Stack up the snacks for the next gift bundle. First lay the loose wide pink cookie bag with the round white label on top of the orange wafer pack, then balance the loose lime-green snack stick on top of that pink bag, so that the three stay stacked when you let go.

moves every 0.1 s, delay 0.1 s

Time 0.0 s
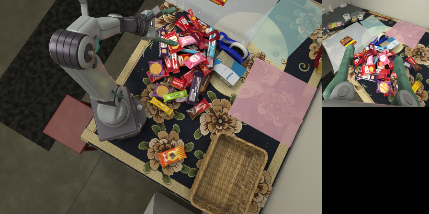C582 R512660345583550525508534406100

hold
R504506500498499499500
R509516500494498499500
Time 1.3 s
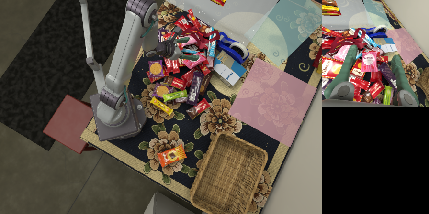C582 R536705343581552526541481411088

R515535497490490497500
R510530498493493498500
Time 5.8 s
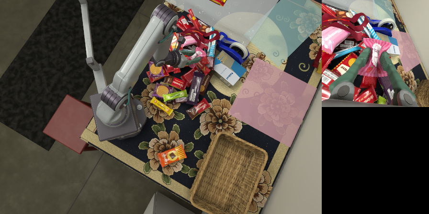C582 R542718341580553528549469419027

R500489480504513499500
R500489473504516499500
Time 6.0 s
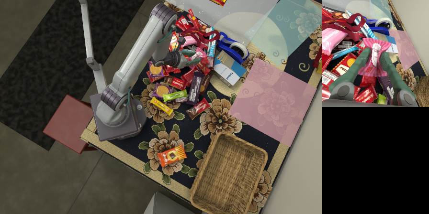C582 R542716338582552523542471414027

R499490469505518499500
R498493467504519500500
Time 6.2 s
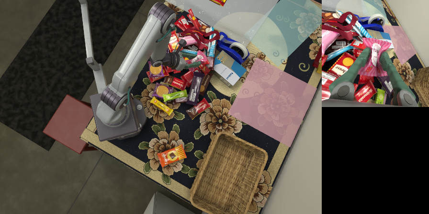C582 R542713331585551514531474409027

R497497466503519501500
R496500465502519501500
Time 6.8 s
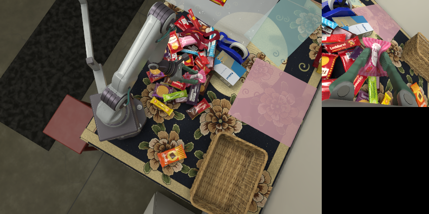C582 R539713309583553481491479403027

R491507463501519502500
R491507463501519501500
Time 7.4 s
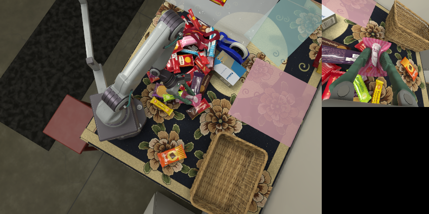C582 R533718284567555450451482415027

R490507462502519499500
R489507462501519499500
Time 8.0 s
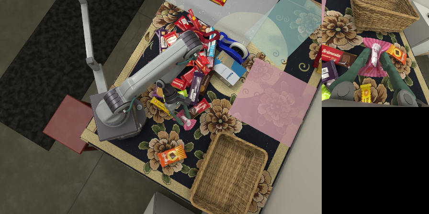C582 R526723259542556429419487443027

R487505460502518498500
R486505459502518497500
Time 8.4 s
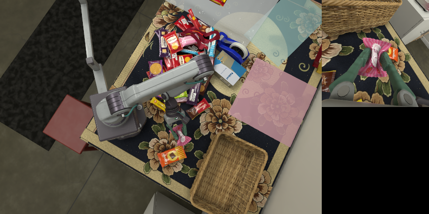C582 R520725241523558422406493467027

R484506459502518496500
R483508461502517496500
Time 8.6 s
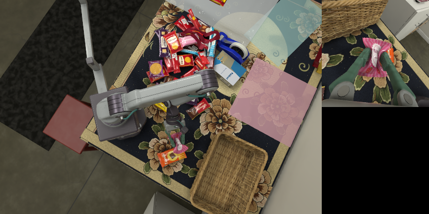C582 R517726232513558420402496481027

R485511469501514497500
R489513479500509498500
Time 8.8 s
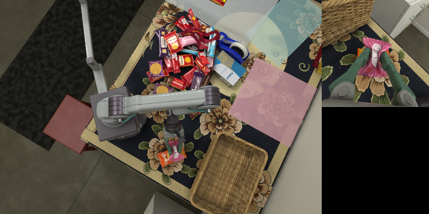C582 R513728224505560420400499493027

R495509489500504499500
hold
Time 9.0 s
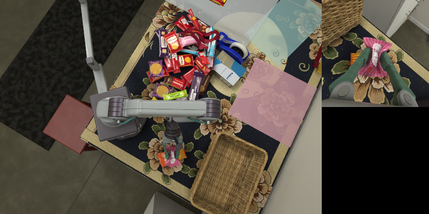C582 R511731220501559420400500499027

hold
hold
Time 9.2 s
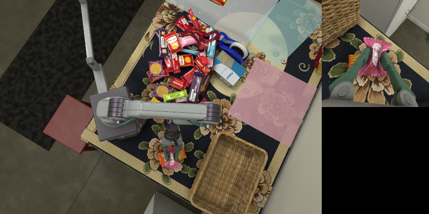C582 R511731220501560420400500499027

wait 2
R502503501
R504507502
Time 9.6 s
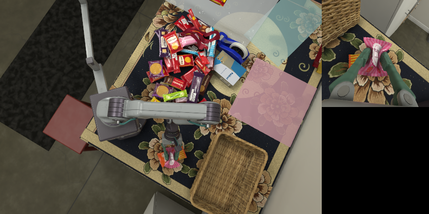C582 R511732220501560420400500499027

R504510503
R504511503499500500500
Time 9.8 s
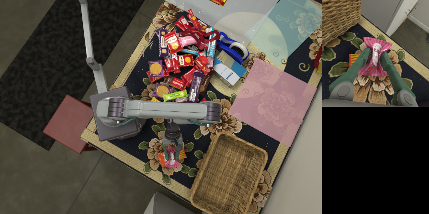C582 R512734220501560420400500499027

R503511502
R502510501
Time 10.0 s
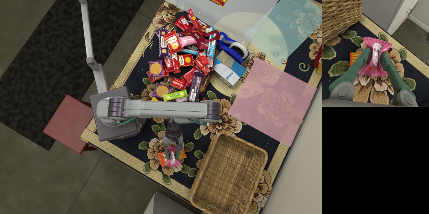C582 R513736221501559419400500499027

R501508501
R500506501500500500540
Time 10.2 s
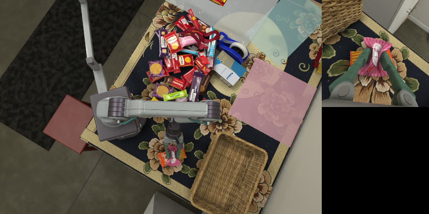C582 R513738221501559419400500499027

R500503500500500500540
R500501500501500500540
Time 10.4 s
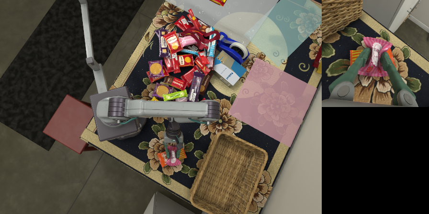C582 R513739221501559419400500499041

R500500500501500500538
hold
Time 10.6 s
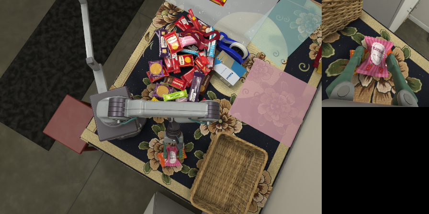C582 R513739221501559419400500499081

hold
hold
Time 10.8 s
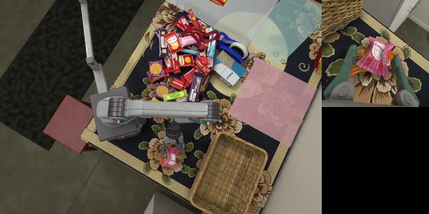C582 R513739221501559419400500499088

hold
R501494500
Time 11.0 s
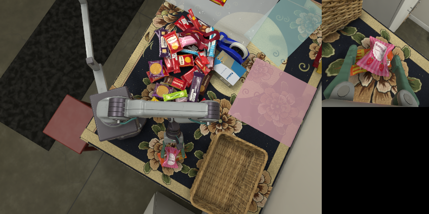C582 R513739221501559419400500499088

R501487502499500500500
R500479507499502500500
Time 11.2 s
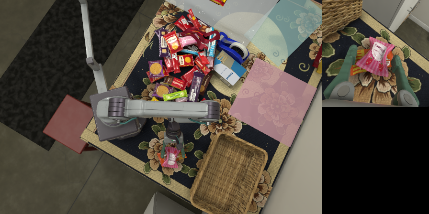C582 R513737221501559419400500499088

R500475513499506499500
R500481524499511498500
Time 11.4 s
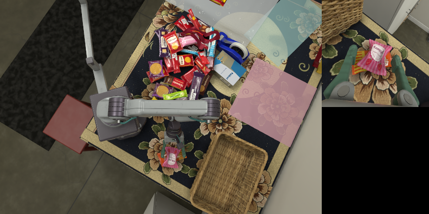C582 R513732223499559419400500501088

R500489535499516498500
R501495539499518498500
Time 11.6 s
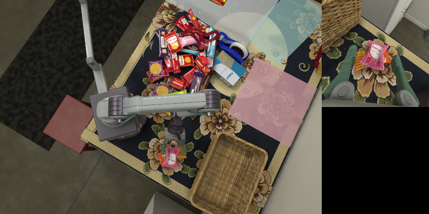C582 R513729229493558419401502511088

R501499539499518497500
R500501537500519498500
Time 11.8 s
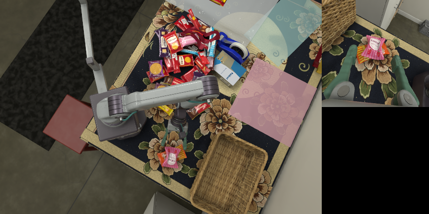C582 R514728238483557420403504524088

R499501536501519498482
R500501536502519499500
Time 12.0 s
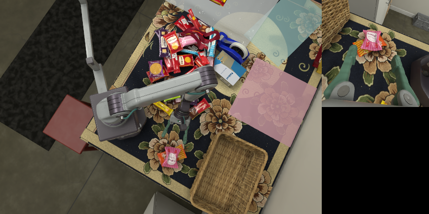C582 R514728246473558423407506537088

R500501537503519500466
R501501538503518500500
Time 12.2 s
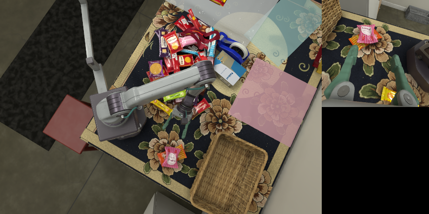C582 R514728254463559428414506550067

R501501539502518500500
R501502539502519500500
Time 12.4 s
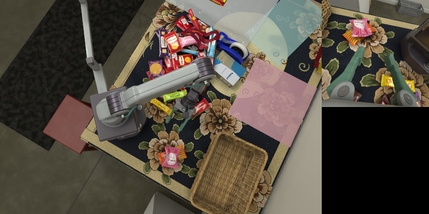C582 R514728263454561435421505561054

R501502537502519501500
R501502536502519501500
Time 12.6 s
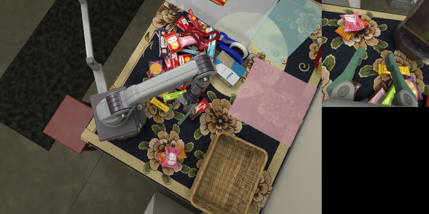C582 R514728271446561443430505571054

R501502534502519501500
R501502532502519501500
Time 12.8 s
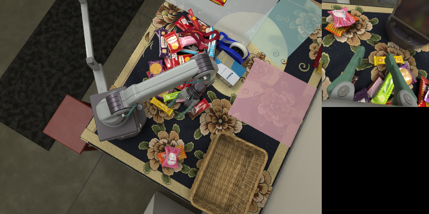C582 R515729279438562452441503580054

R501502531501519501500
R501503530501519501500
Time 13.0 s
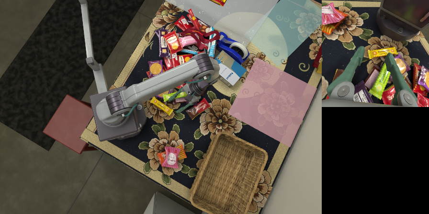C582 R515729286432562461452502588054

R502505528502518502500
R502508522502515501500
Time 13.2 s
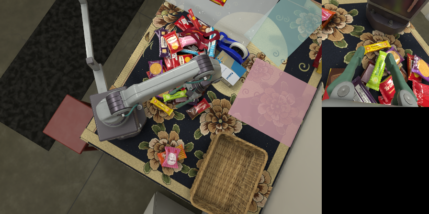C582 R515730293427562472465501594054

R502510515501510501500
R501507507501505501500
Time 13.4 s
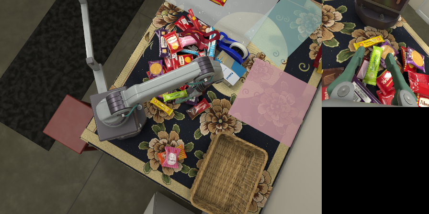C582 R516732297424562480474500597054

R500503502
hold
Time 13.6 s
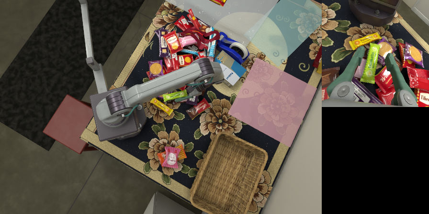C582 R516733298423561482477499597054

hold
R501506499501501499500
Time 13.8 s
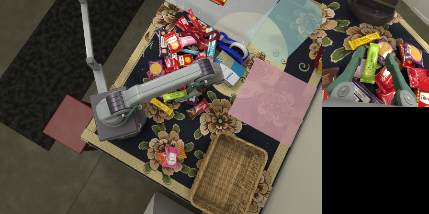C582 R516733298423561482477499597054

R501512498502501499500
R501515498
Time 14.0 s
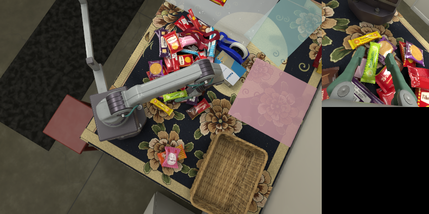C582 R516736298423562484478498597054

R501516499501500500500
R500515500
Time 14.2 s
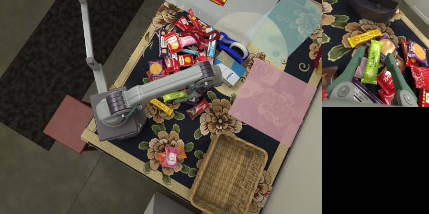C582 R516739298423562484477497597054

R500513500
R500510500
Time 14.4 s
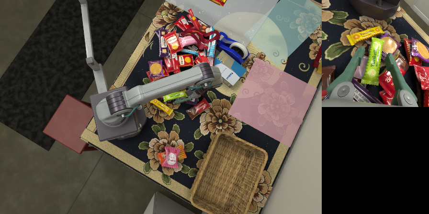C582 R516742298423562484478497597054

R500507500
R500504500
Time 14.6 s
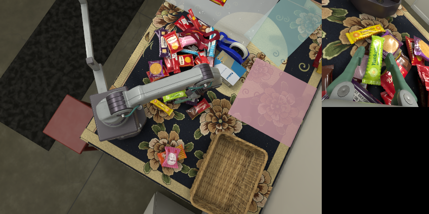C582 R516743298423562484478497597054

hold
hold
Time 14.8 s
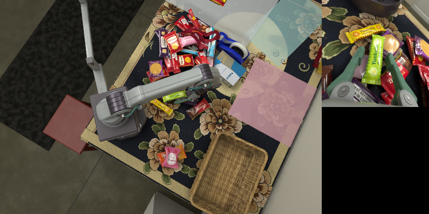C582 R516744298423562484478497597054

R500500500500500500460
hold
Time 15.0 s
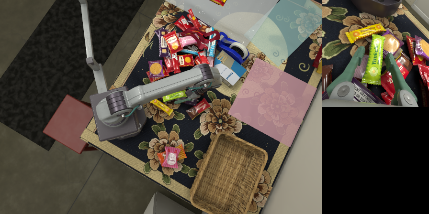C582 R516744298423562484478497597053

hold
hold
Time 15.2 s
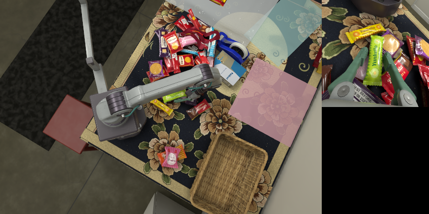C582 R516744298423562484478497597020

hold
hold
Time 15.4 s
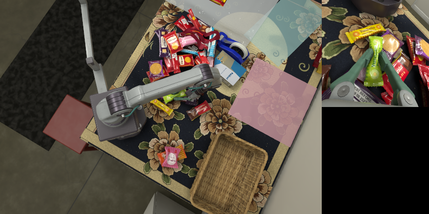C582 R516744298423562484478497597014

hold
hold
R500497500501500500500
